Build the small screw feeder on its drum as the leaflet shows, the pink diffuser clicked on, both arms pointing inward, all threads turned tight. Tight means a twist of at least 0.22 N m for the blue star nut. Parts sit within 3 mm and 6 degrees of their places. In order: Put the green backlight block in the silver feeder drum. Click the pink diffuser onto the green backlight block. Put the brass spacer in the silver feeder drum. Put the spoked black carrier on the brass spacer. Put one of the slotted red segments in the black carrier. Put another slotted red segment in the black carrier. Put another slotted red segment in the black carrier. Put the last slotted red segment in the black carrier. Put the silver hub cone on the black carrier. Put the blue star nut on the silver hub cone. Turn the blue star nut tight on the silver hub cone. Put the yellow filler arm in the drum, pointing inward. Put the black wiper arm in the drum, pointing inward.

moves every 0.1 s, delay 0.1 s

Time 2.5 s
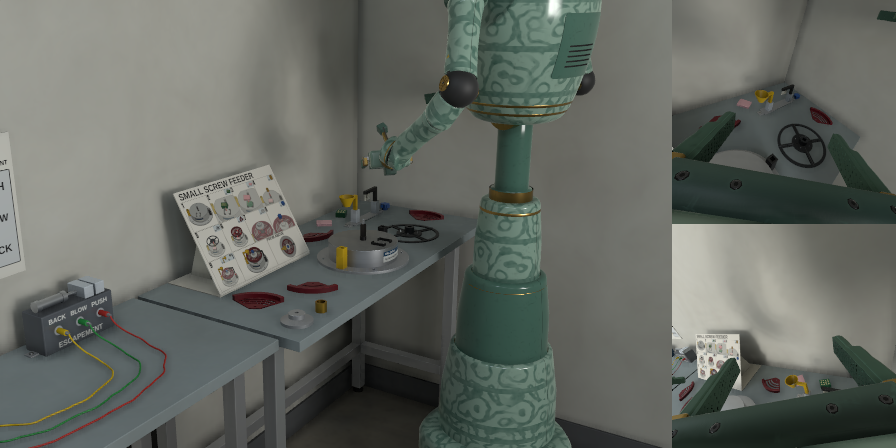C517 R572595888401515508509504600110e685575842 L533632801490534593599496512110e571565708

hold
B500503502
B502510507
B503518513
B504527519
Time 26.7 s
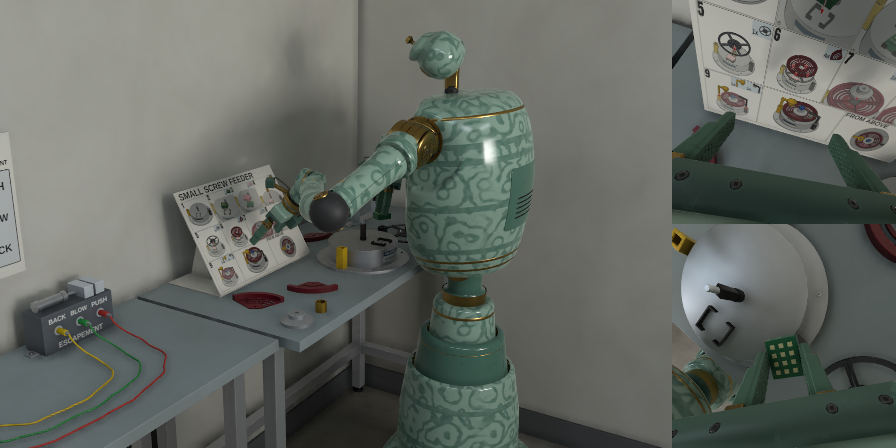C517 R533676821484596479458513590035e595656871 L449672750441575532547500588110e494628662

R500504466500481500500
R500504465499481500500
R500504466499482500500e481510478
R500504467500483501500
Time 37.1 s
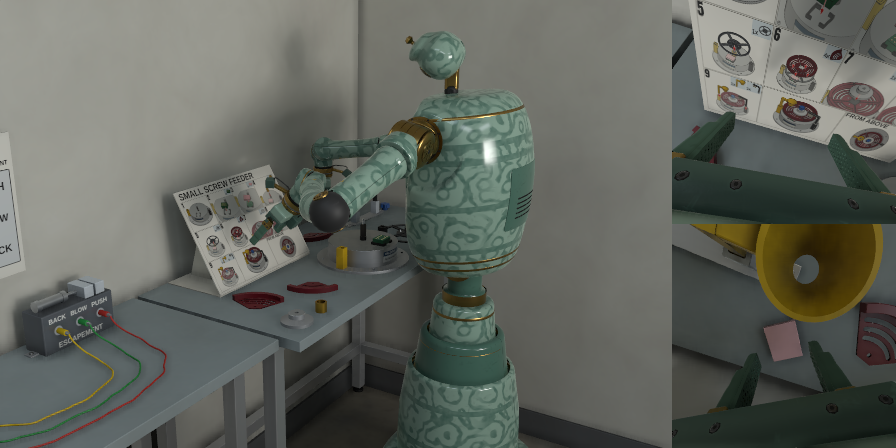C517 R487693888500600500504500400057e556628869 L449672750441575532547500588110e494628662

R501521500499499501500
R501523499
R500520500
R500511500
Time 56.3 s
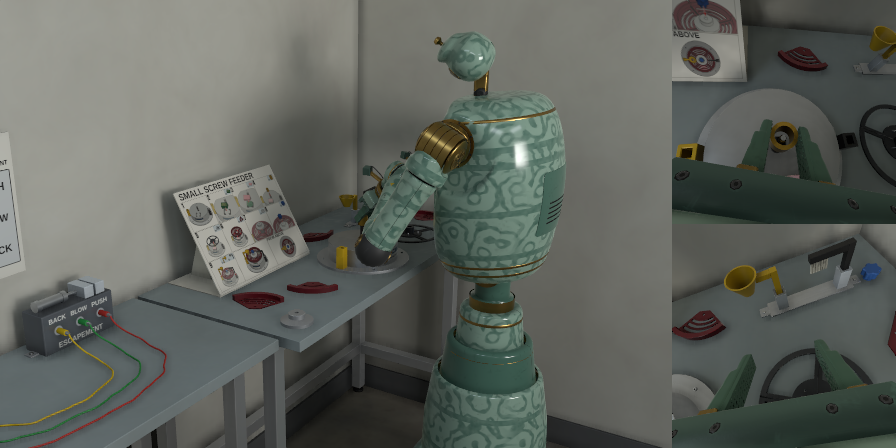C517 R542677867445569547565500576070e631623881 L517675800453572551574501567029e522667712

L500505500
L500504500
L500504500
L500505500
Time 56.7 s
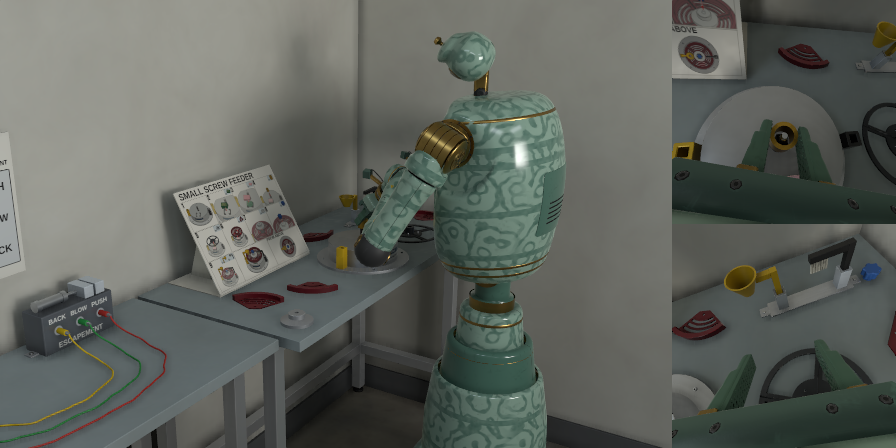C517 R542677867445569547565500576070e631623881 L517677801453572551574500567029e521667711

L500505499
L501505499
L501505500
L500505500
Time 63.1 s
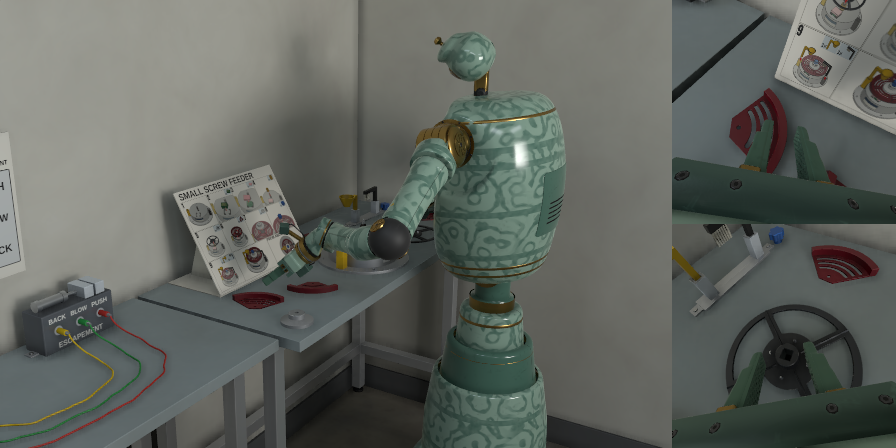C517 R559692861479568570596500529046e624645870 L453692719427565523530500595026e527638645

R500518506500499500500
R500511501
R500504500
hold
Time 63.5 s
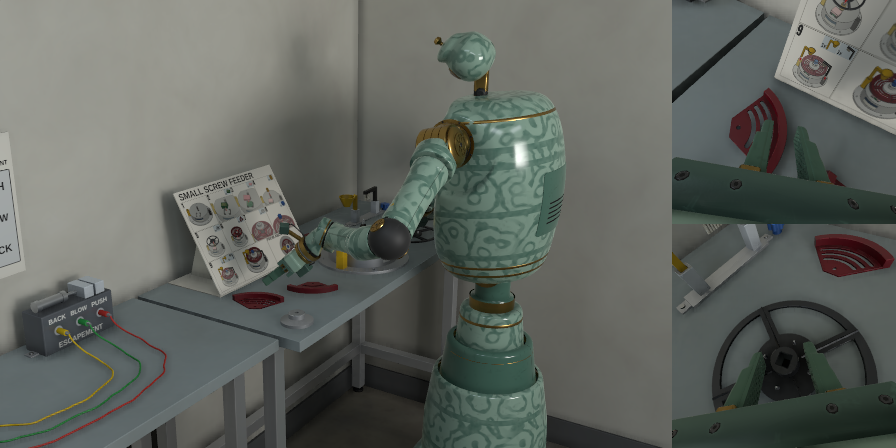C517 R559699863478568570595500530046e624644871 L453692719427565523530500595026e527638645

R501499500500500500460
R501499499500500500460
R500500499500500500462
R500500500
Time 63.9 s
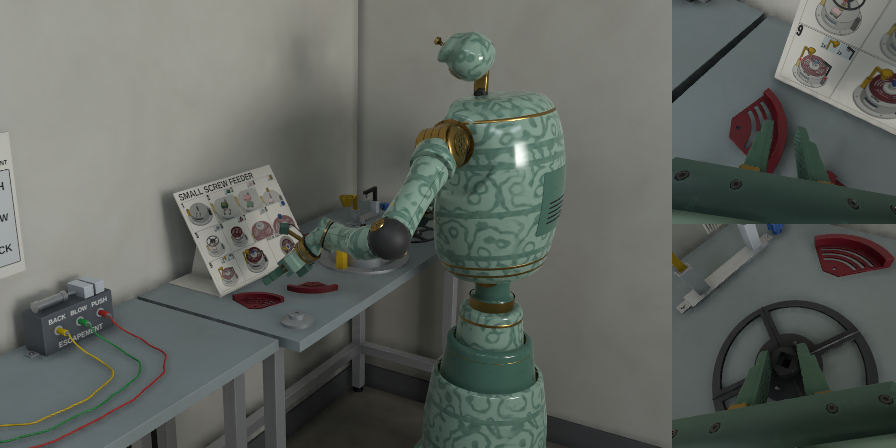C517 R559699863478568570595500530031e624644871 L453692719427565523530500595026e527638645

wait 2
R500487500500499500500e500494504
R498474498500497500500e501490507
R493462492500492500500e499489507
R488457484500488500500e495491505
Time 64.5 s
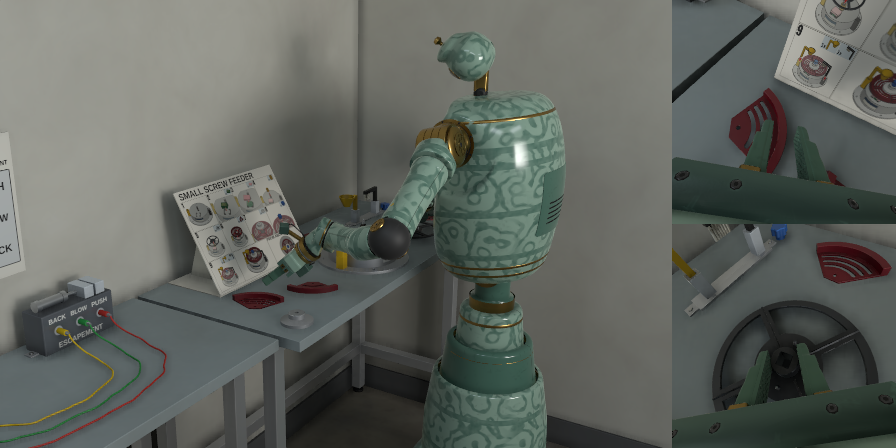C517 R558693863476568569595500532031e624642872 L453692719427565523530500595026e527638645

R482462476500485501500e488495502
R478471470501483501500e481499499
R477478467501482500500
R477481465500482500500
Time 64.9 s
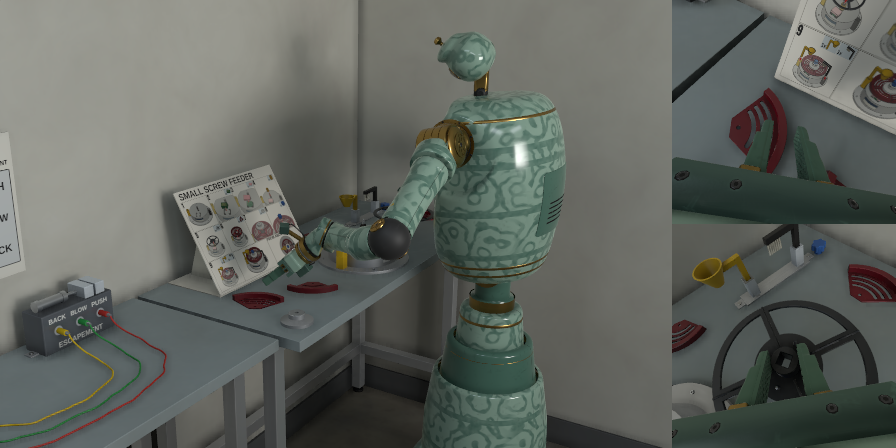C517 R551678853462568562585501552031e620640873 L453692719427565523530500595026e527638645

R477482465500482500500
R477482465500482500500
R477483465500482501500
R478483465500482501500
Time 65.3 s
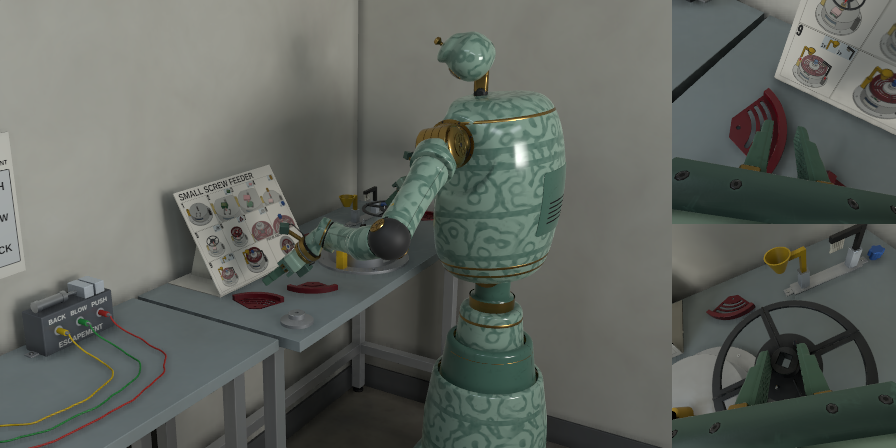C517 R541670838447568550568500573031e609640871 L453692719427565523530500595026e527638645

R478482464499481500500
R478482464499481500500
R478482464500482501500
R479482464500482501500
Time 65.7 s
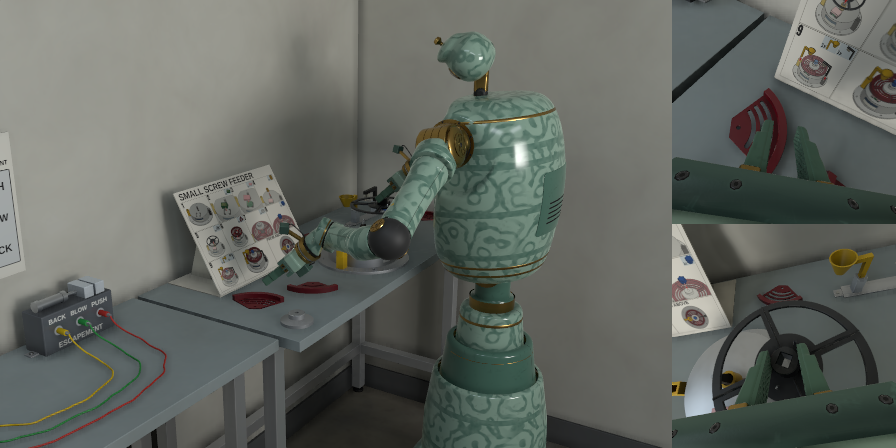C517 R531663822435568533545500589031e597637869 L453692719427565523530500595026e527638645

R479483465499482500500
R480487465499482500500
R482497467499482501500
R484508472500484501500
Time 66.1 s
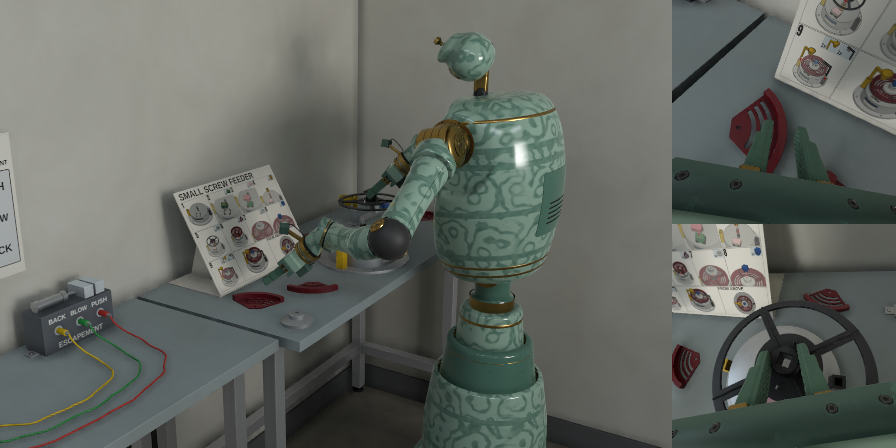C517 R521656807428568514519500598031e587633865 L453692719427565523530500595026e527638645

R491518484500489501500
R498522493499493500500
R501515499
hold
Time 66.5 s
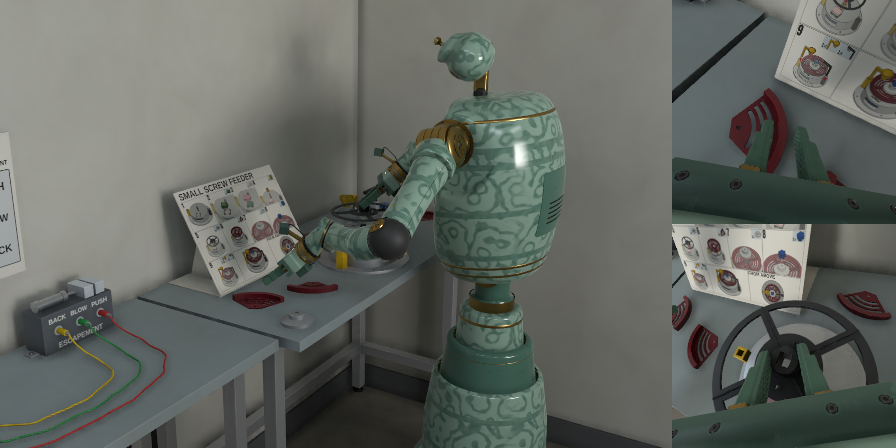C517 R517663799427568501501500600031e586635864 L453692719427565523530500595026e527638645

hold
hold
R500500501
R499502502
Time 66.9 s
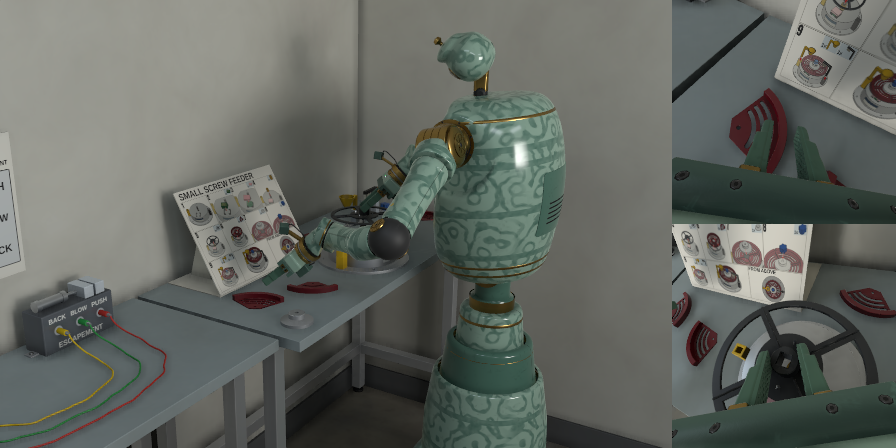C517 R517664799427568500501501600031e587635864 L453692719427565523530500595026e527638645

R499504503
R499504503
R500504502
R500504501
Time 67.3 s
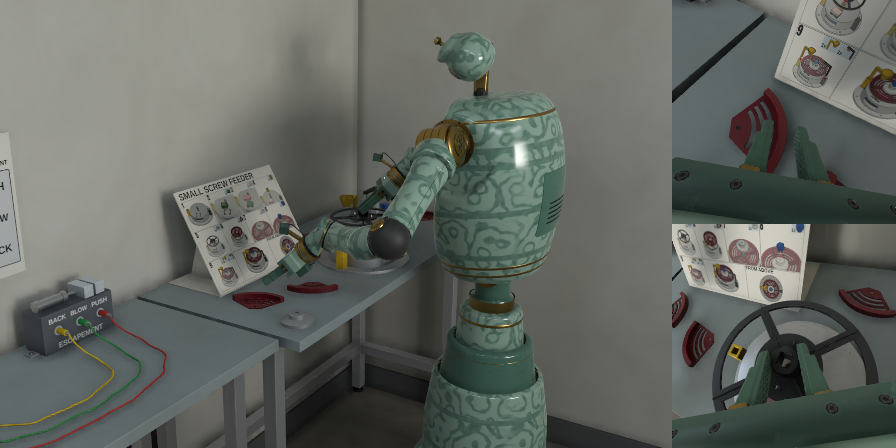C517 R516666800427568500501501600031e588636864 L453692719427565523530500595026e527638645

R500505500
R501505500
R501505499
R501504500
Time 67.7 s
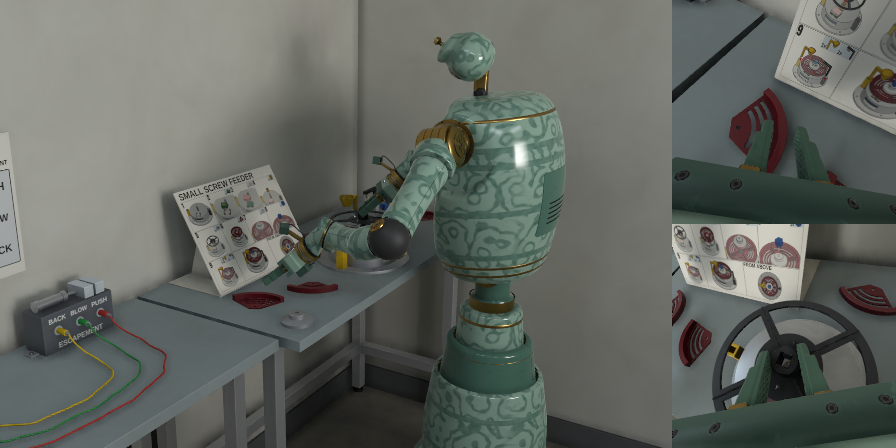C517 R516669800427568500501501600031e589637864 L453692719427565523530500595026e527638645

R501504500
R501505500
R500505500
R500504500
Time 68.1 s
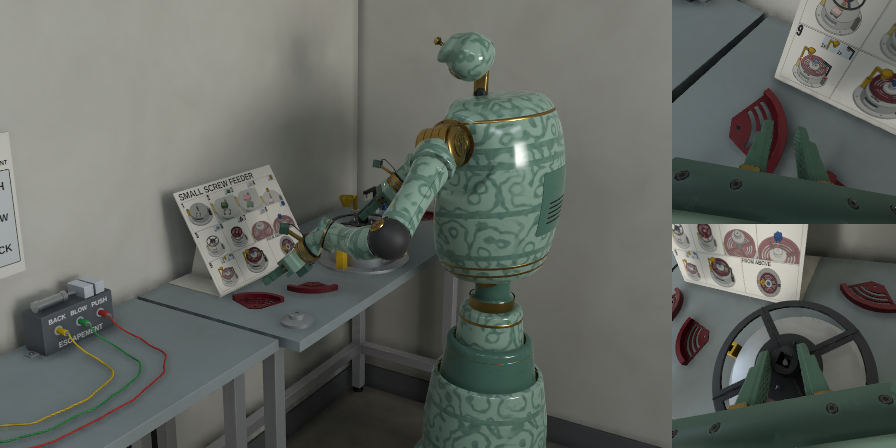C517 R516671800427568500501501600031e590638864 L453692719427565523530500595026e527638645

R501505499
R501506500
R500505500
R500504500
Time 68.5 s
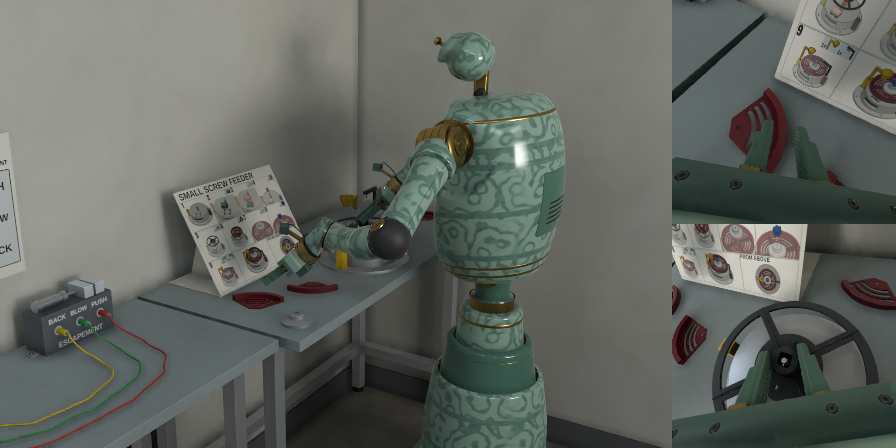C517 R516674800427568500501501600031e590639864 L453692719427565523530500595026e527638645

R500504500
R500504500
R500505501
R500505501501501501500
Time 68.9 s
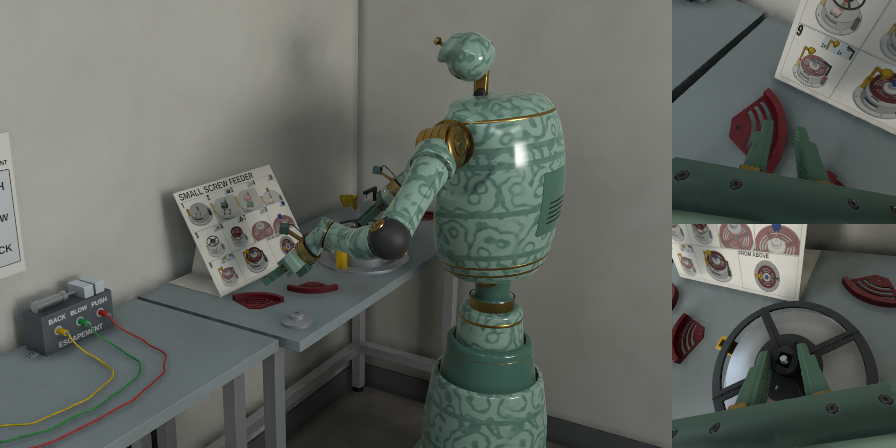C517 R516676800427568500501501600031e591640863 L453692719427565523530500595026e527638645

R500504500
R500504500500500500500
R500503500
hold
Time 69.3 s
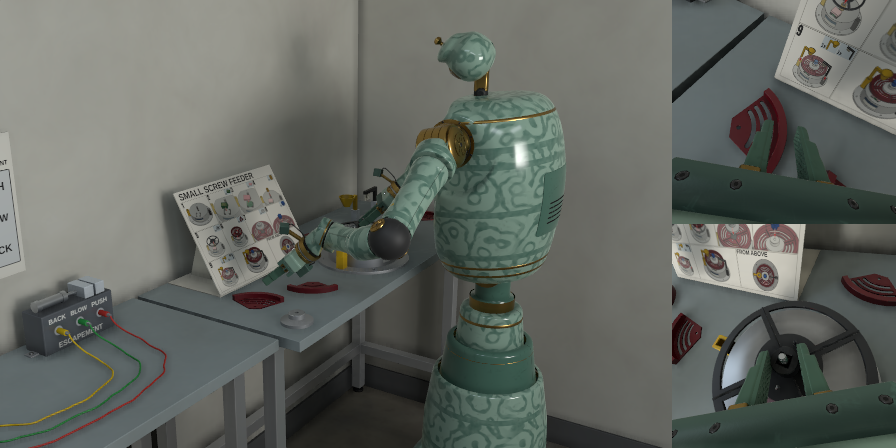C517 R516677800426567501502500600031e591641863 L453692719427565523530500595026e527638645

R500499500500500500500
hold
hold
hold
hold
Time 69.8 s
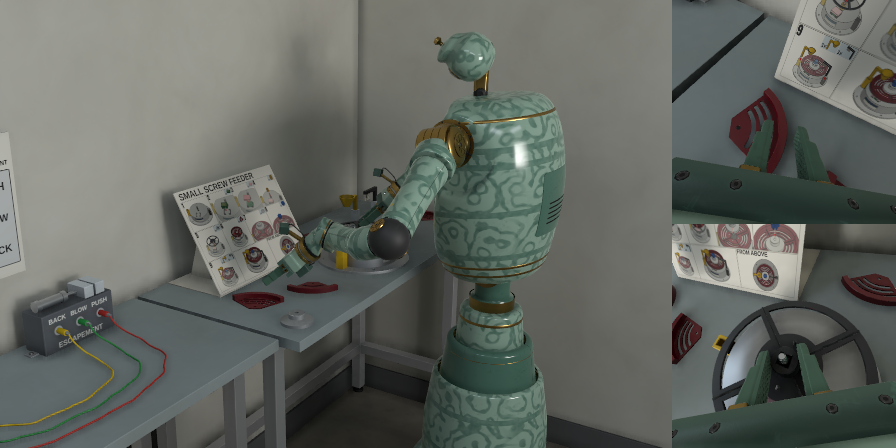C517 R516677800426567501502500600031e591641863 L453692719427565523530500595026e527638645

hold
R500500500500500500510 L496510503500499500500
L492520505
L493524505500499500500
L496521503
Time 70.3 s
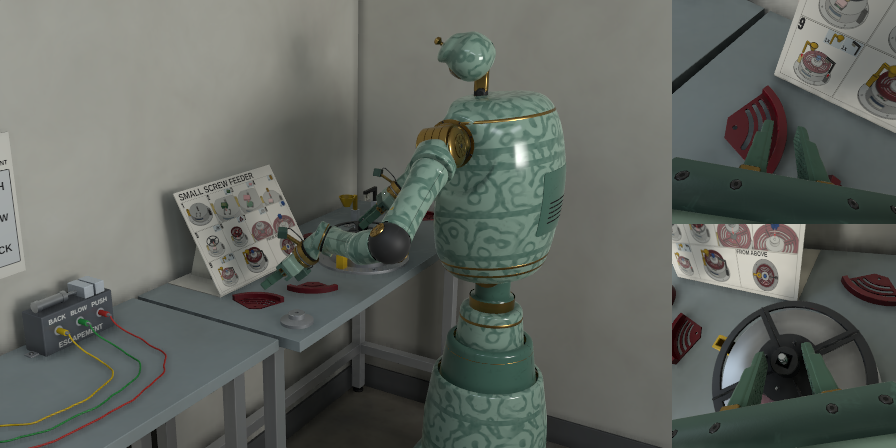C517 R516677800426567501502500600041e591641863 L451696720427565522529500596026e527642648

L499512502
hold
hold
L500499499500500500474
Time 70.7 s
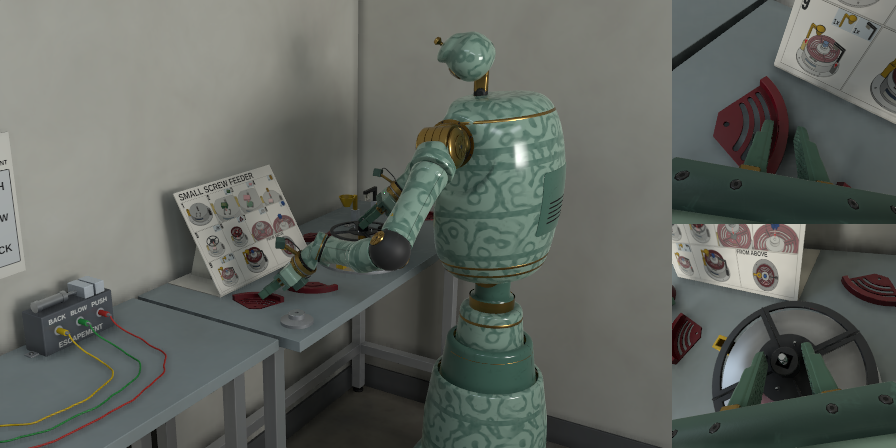C517 R516677800426567501502500600041e591641863 L450702721427565522528500596026e528647651

hold
hold
hold
R500498500
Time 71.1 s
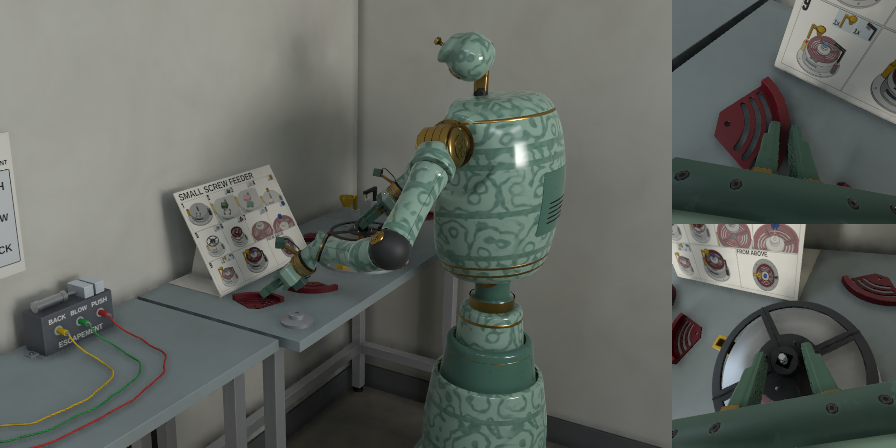C517 R516677800426567501502500600041e591641863 L450702721427565522528500596012e528646651

R500487501500502499500
R501474503500505499500
R501468510500510499500
R502470518500515498500 L501500500
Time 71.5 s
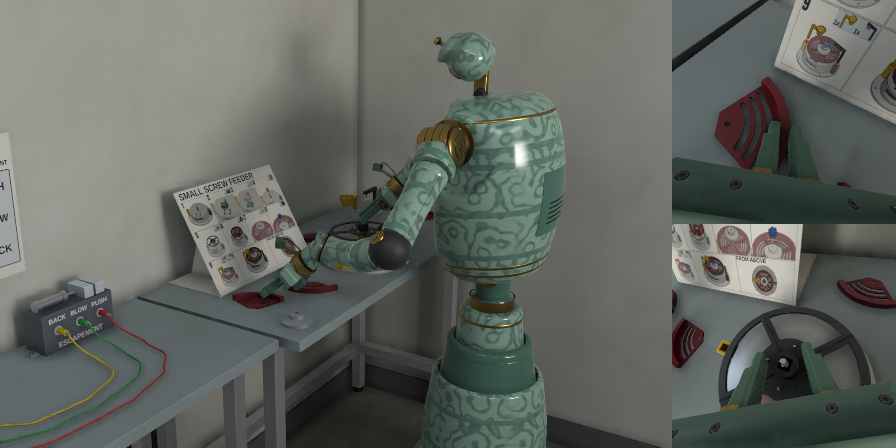C517 R516672801427568503505500600041e589640863 L450702721427565522528500596012e528646651

R503480524500517498500
R504491527500518498485
R505499530500519497500
R505504531500519497500
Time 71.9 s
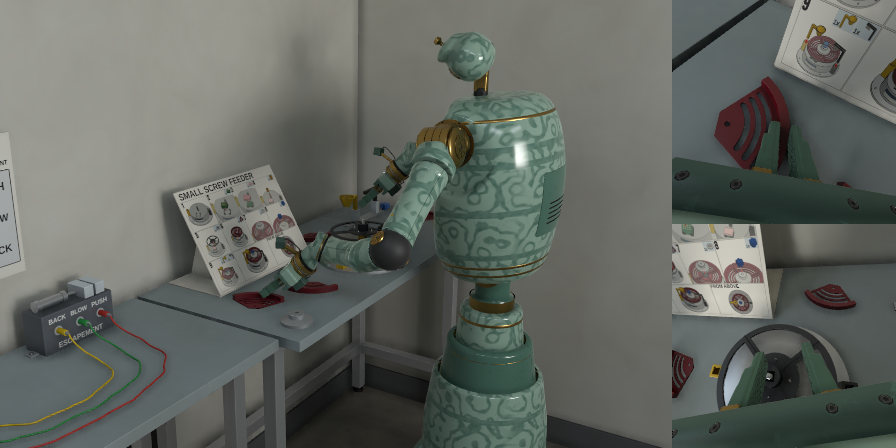C517 R518663810432570520529501596036e587638862 L450702721427564522528500596012e528647651

R505506531500519498500
R505506531499519498500
R506507531499519498500
R506507530500519498500
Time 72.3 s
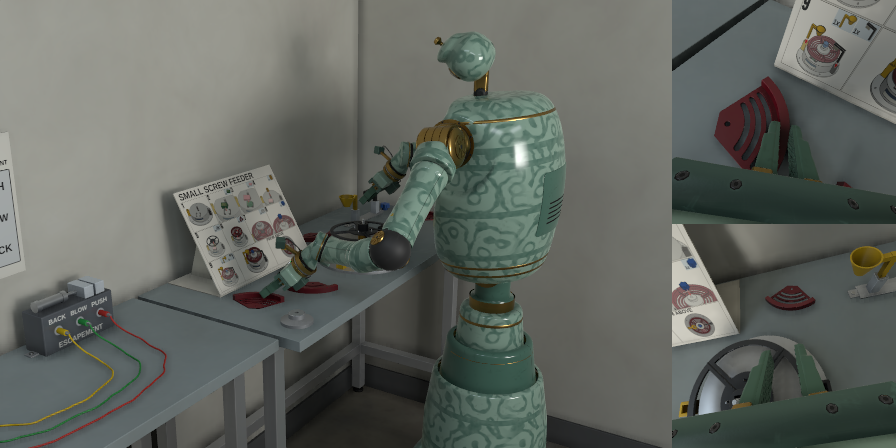C517 R520665823442573537554500584026e590640863 L450702721427564522528500596012e528647651

R506506529499519498500
R506506529499519498500
R507507529499519498500
R508506529499519499500
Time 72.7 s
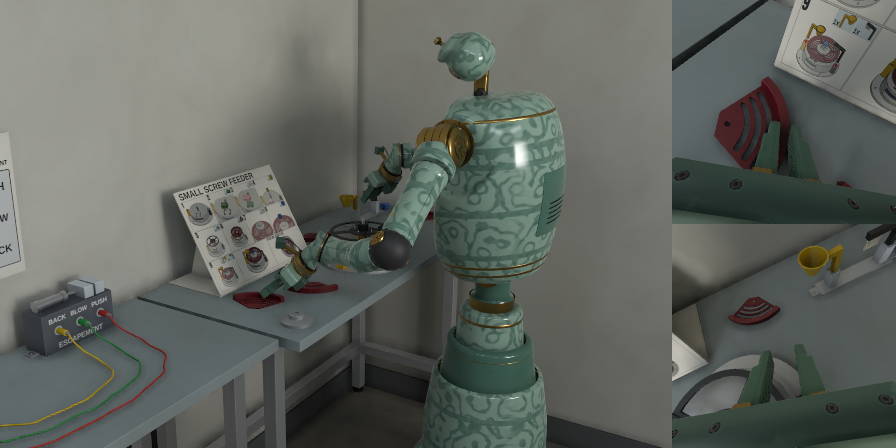C517 R523668837457575550576500565026e592641864 L450702721427565522528500596012e528646651

R509506529499518499500
R510507528498518499500e502485511
R511506527498518499500e499474515
R512506527498518499500e498472514
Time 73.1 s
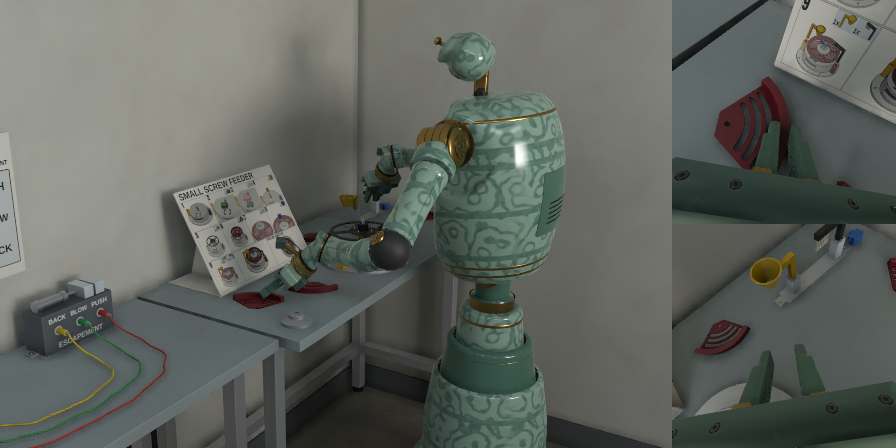C517 R526671849474577558591500542026e593638866 L450702721427565522528500596012e528647651

R513506526498519499500e500477512
R513506525498519499500e503485509
R514506525498518499500
R515506524498518500500
